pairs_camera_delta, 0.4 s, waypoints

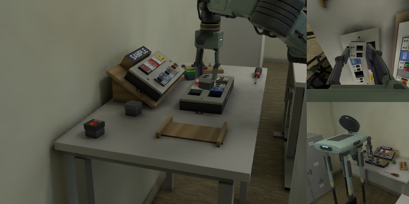R 188 -101 1215, 0 94 34, -86 -18 48, 44. Base. Camera 464, -1 -94 -35

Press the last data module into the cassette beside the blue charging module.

position x=+32 y=+9 z=+20 rotation rx=+0.3 ry=-10.1 rz=-4.5 grip=-11 | base forward=+0 left=+0 turn_left=+0.0
